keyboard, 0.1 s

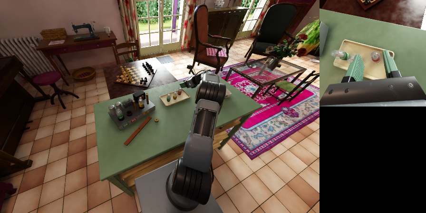R 184 526 741, -60 63 49, 62 -1 78, 45. Base. Camera 652, 0 72 69, 100 0 0

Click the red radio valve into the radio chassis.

> a3 f10 w3
